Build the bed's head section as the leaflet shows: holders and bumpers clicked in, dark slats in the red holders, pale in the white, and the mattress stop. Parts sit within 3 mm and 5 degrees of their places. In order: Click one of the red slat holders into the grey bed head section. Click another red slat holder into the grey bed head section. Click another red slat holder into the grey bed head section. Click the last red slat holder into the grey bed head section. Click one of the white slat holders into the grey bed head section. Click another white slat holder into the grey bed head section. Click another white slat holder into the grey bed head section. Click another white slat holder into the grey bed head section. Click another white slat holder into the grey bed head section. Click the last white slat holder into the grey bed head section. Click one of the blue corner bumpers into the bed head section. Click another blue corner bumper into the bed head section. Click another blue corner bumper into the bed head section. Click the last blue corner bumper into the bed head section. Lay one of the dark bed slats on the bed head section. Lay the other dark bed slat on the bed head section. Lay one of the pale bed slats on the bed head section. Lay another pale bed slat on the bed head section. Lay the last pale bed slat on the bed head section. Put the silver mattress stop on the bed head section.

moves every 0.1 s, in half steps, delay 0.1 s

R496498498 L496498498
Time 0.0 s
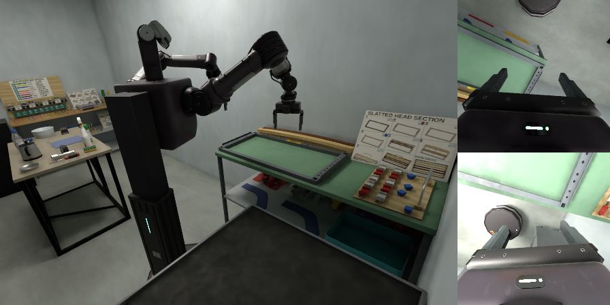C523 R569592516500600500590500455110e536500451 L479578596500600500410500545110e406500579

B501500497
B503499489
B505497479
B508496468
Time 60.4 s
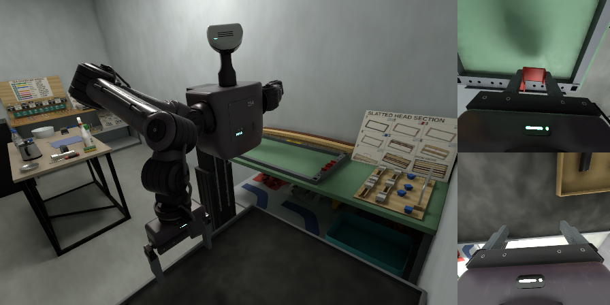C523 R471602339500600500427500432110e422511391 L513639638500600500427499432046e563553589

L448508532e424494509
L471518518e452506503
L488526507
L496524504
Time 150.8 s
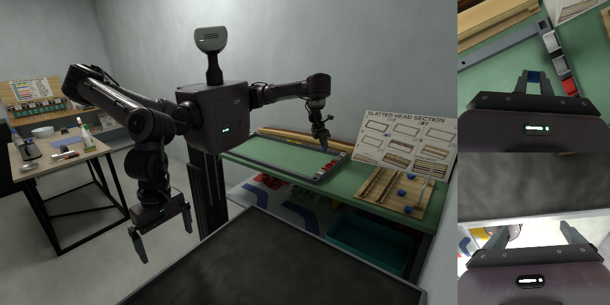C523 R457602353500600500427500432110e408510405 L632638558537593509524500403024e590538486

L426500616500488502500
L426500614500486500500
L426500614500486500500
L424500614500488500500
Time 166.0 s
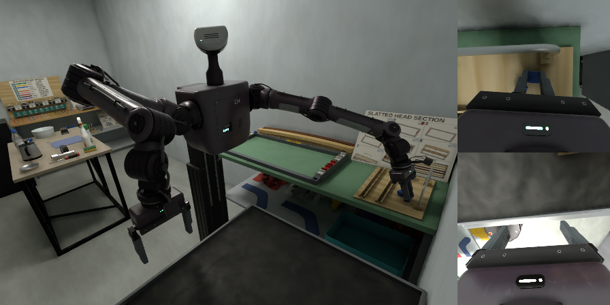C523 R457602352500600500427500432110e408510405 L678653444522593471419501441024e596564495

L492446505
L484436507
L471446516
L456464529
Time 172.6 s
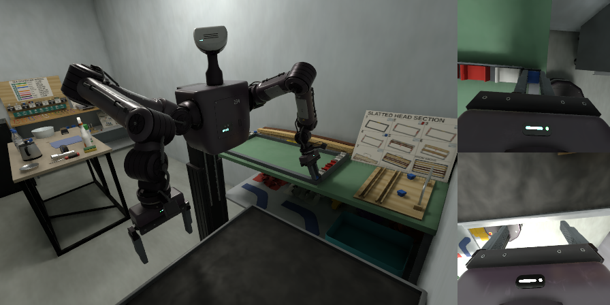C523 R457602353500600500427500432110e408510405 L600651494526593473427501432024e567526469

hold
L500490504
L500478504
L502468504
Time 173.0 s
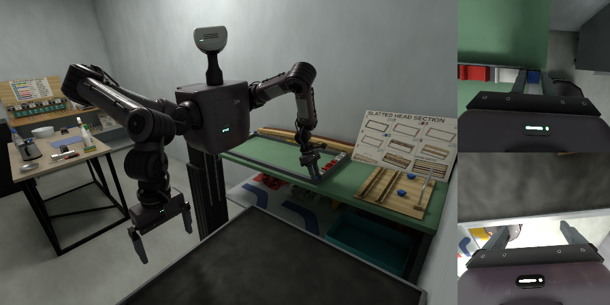C523 R457602352500600500427500432110e408510405 L600651494526593473426501432031e567526469

L504462502500500502509
L518470495502504502500
L533486488506508504500
L555496482508512505500
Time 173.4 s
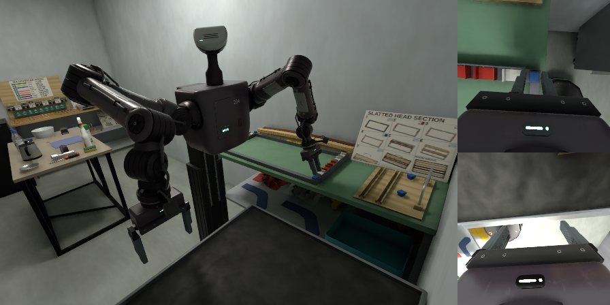C523 R457602353500600500427500432110e408510405 L602643494525593474426501433031e564520470

L576500474511516507500
L592500467515520509500e525512508
L604500462517522511500
L610500462517524511500
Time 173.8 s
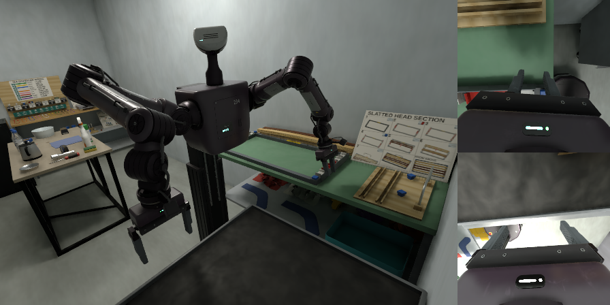C523 R457602352500600500427500432110e408510405 L618643487517597480418502443040e566521471

L608500462517524509500
L608498464517524509500e553564516
L602498465517522509500e558578522
L584502470515520507500e559564536
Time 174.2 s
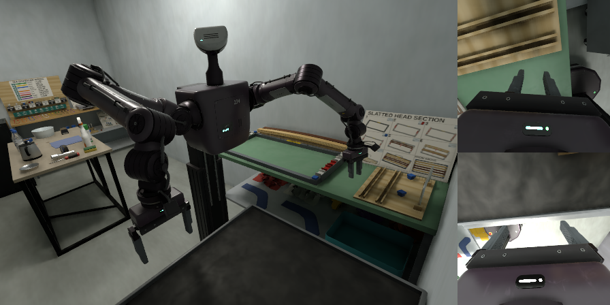C523 R457602352500600500427500432110e408510405 L642643478506599491409502459040e577531474

L569504477508516505500e557554546
L547510485504510504500e547552543
L527518492502506500500e528546528
L512520497
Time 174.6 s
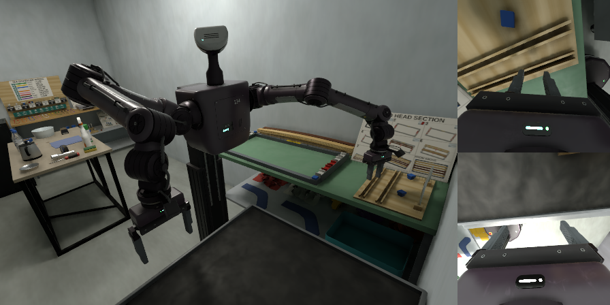C523 R457602353500600500427500432110e408510405 L658646473500600500404500471040e590546484

L502516500500502500500
L498508498
hold
L498500502
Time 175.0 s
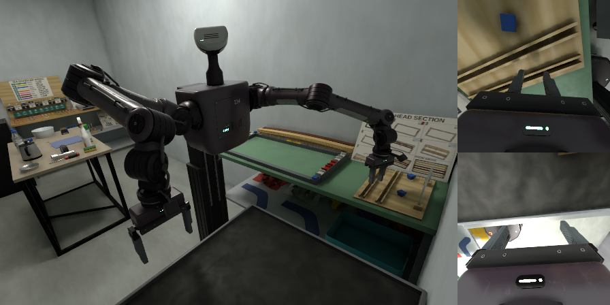C523 R457602353500600500427500432110e408510405 L659649472500600501404500472040e591548485

hold
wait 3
L496498502
hold
hold
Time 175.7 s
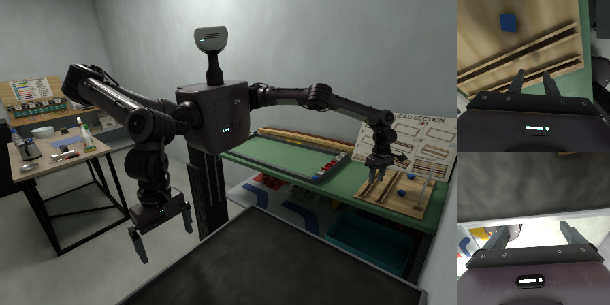C523 R457602353500600500427500432110e408510405 L659649472500600500404500472040e591548484

hold
B503500500
B512501500
L500500500 B523502500
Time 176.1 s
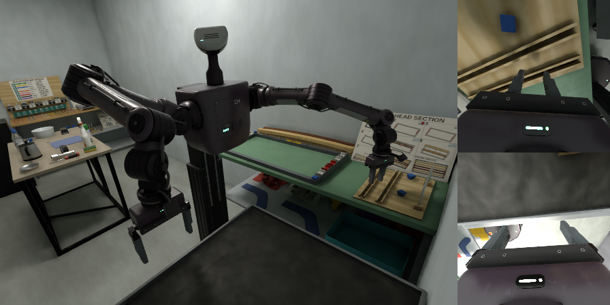C523 R458602352500600500427500432110e408510405 L659648472500600500404500472040e591548484

B533503499
B538504499
B538504499
B534503500
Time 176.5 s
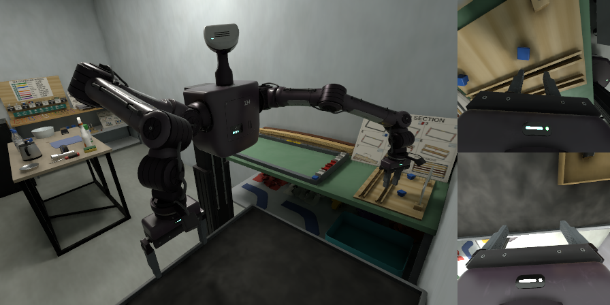C523 R469602341500600501427500432110e418510396 L671649461500600500404500472040e601549476

B527502500
B517501500
hold
hold
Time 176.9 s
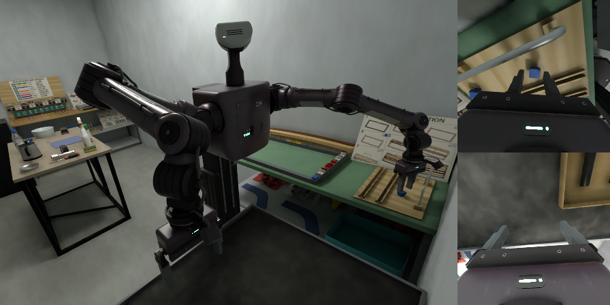C523 R477602335500600501427500432110e426510389 L679649454500600500404500472040e610548466

hold
hold
hold
hold
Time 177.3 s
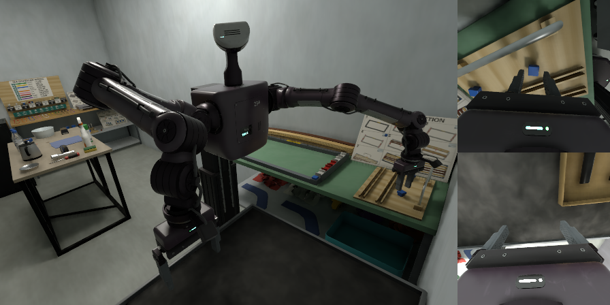C523 R476602336500600500427500432110e426510388 L678648454500600500404500472040e610548467

hold
hold
hold
hold
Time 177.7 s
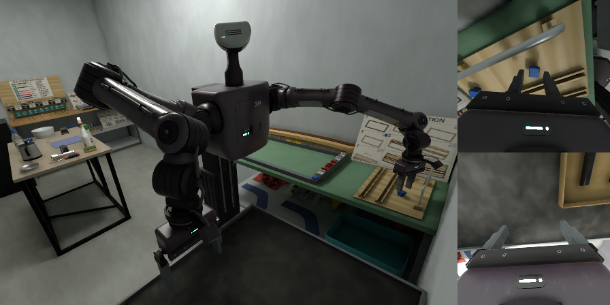C523 R476602335500600500427500432110e427510388 L678649454500600500404500472040e610548467

L496508504500498500500
L494518506500496500500
L496522504
L498520504500500500460
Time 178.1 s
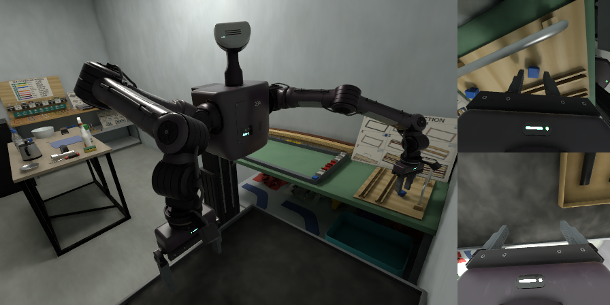C523 R476602335500600500427500432110e427510388 L677651455500600500404500471040e610549467

L498512504
L498506502
hold
hold
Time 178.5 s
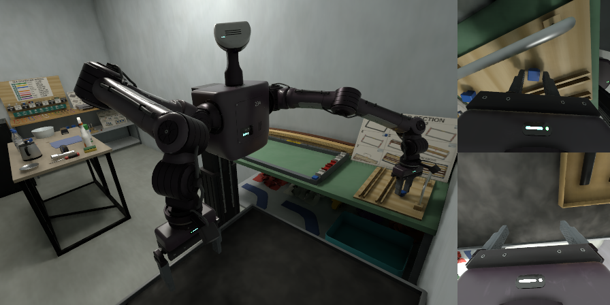C523 R476602335500600500427500432110e427510388 L678654455500600500404500471030e610551467

hold
hold
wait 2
L498486502
L496470504
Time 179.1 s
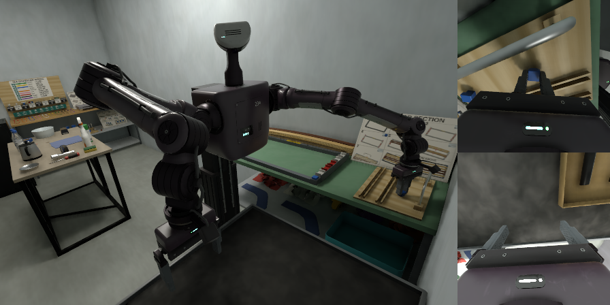C523 R476602335500600500427500432110e427510388 L678654455500600500404500471024e610551467

L494450506
L493438513500498500500
L486444531
L478462554500498500500
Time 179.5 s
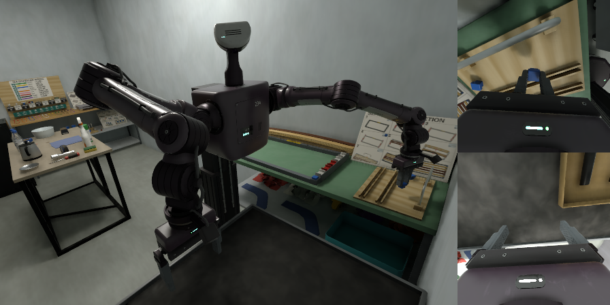C523 R476602335500600500427500432110e427510388 L677642457500600500405500470024e608544465

L468480581500496500500
L457494601500494502500
L448498614500494502500
L443500622500494500500
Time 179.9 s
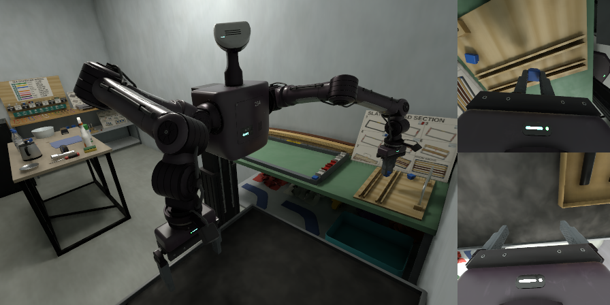C523 R476602335500600500427500432110e427510388 L667639479500600500406500466024e602538460

L439500625500494500500
L435500623502494502500
L431500621502494502500
L428500619500494500500
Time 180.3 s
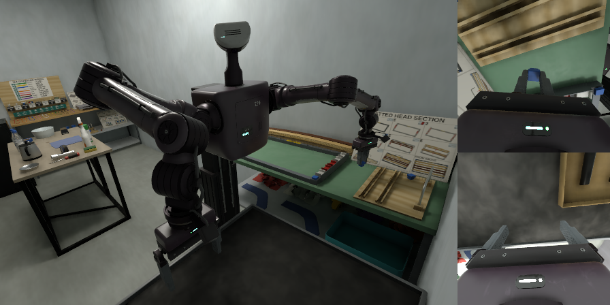C523 R476602335500600500427500432110e427510388 L655639503500600500407500463024e602539460

L424500618500492500500e528506530
L422500618500492502500e537490545
L420500612500494502500e540484555
L416500610500494500500e540498557
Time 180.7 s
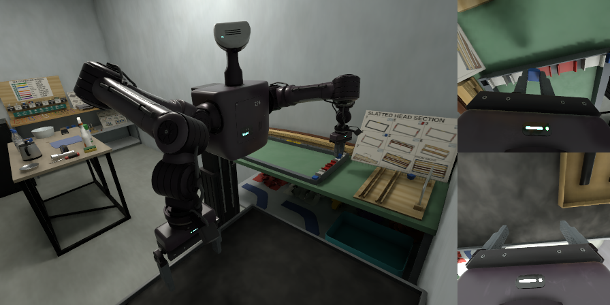C523 R476602335500600500427500432110e427510388 L638639528500600500409500458024e609539467

L411500607500494500500e541512563
L407500605500494502500e544514577
L405500601500494502500e541496593
L403500599500494500500e536496604
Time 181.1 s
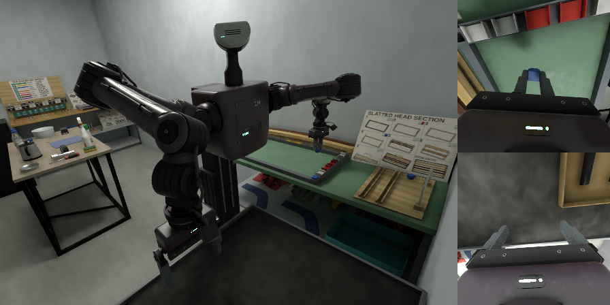C523 R476602335500600500427500432110e427510388 L618639552500600500411500454024e619541483

L399500596500494500500e526502614
L396498592500492500500e517496621
L392500586500492500500e507506624
L388500584500494500500e493516631
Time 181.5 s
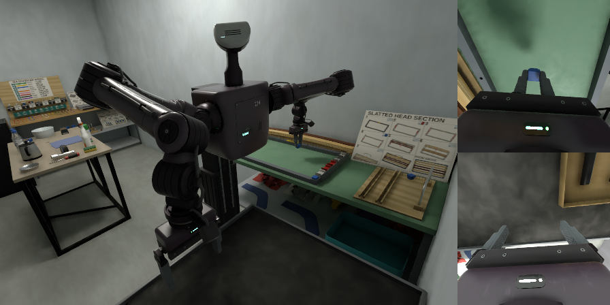C523 R476602336500600500427500432110e427510388 L596639573500600500414500449024e625540510

L388498582502494500500e479510630
L385500578502494502500e467514625
L381500573500494502500
L379500569500494500500
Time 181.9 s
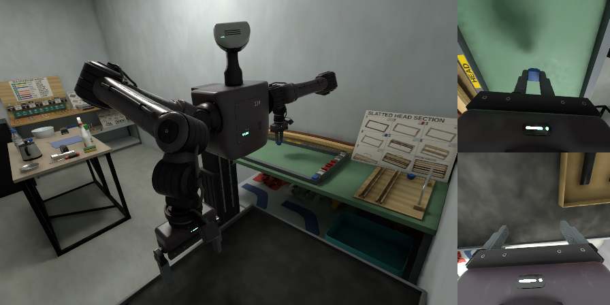C523 R476602336500600500427500432110e427510388 L567639592499600500417500444024e617545546

L378500565500492500500
L376498563500492500500
L372498559502494500500
L372500555502494500500
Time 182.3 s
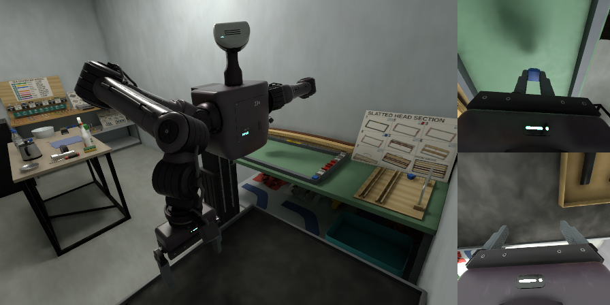C523 R476602336500600500427500432110e427510388 L543639605499600500420499441024e605551565

L371500549500494500500
L369500546500494500500e382502565
L367500544500492500500e373480553
Re500500500 L369498544502492502500e368468540
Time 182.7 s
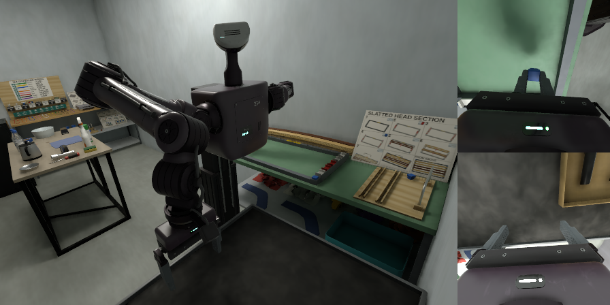C523 R476602336500600500427500432110e428510388 L510639617500600499423499436024e573554585

Re498500500 L376500535502494500500e367462526
L386498530502494500500e372466511
L404502525e394486502
L427508517502496502500
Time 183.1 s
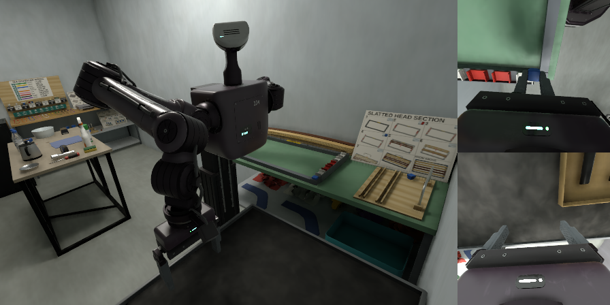C523 R476602336500600500427500432110e427510387 L487639624500600500426500433024e550548588

L457518509
L480526505
L494526502
L500518500
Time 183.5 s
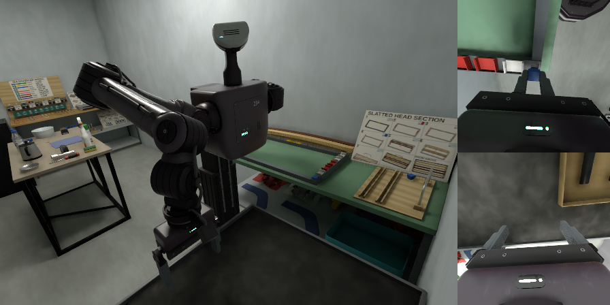C523 R476602336500600500427500432110e427510388 L478644626499600501427500432024e537551587

L502510500
hold
hold
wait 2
L502500500498500500500
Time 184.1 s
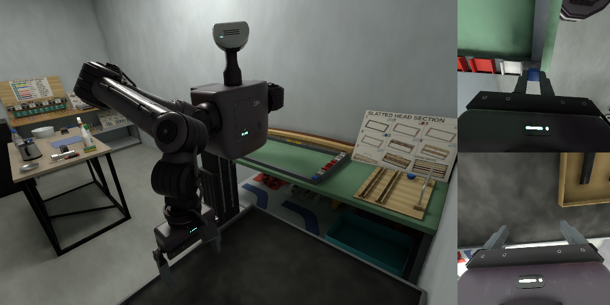C523 R476602336500600500427500432110e427510388 L478645626499600501427500432024e536551587

L504500500
hold
hold
hold
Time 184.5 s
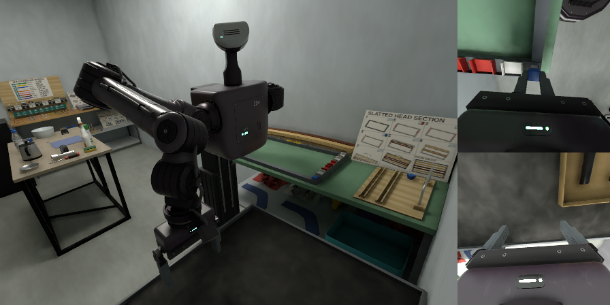C523 R476602336500600500427500432110e427510388 L478645626499600500427499432024e536551587

L502508498
L500518498
L500518498
L502514500
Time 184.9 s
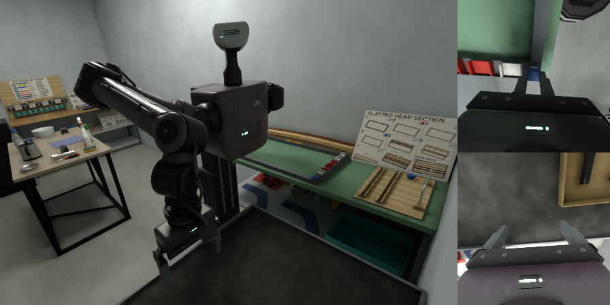C523 R476602336500600500427500432110e427510388 L478648625499600500427499432024e536553587

L502510500
L500508500
hold
L502502500
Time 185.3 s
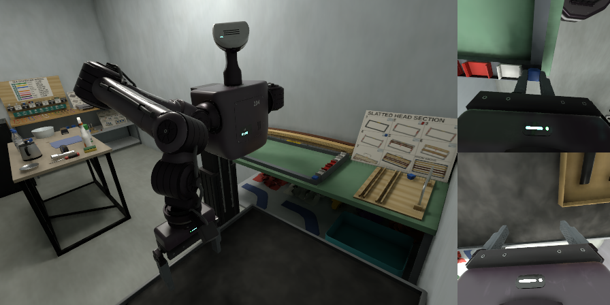C523 R476602336500600500427500432110e427510388 L478649625499600500427500432024e535554586

hold
hold
L502506500
L502514500
L502518500
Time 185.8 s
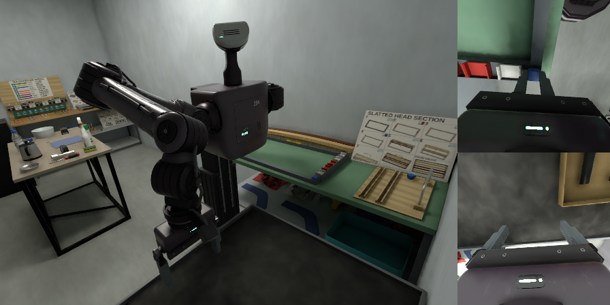C523 R476602336500600500427500432110e427510388 L478650625499600500427499432024e535554586

L502518500
L502518500
L502522500
L504522500
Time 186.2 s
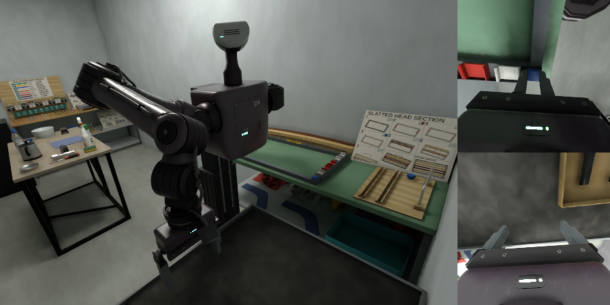C523 R476602335500600500427500432110e427510388 L478652625499600500426500432024e534555586

L504520500
L504508500
L504496500
L504494500
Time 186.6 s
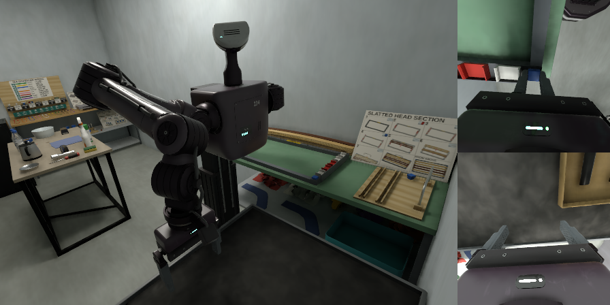C523 R476602336500600500427500432110e427510388 L478652625500600500427500432024e535555586

hold
hold
L502498498500500500500
hold
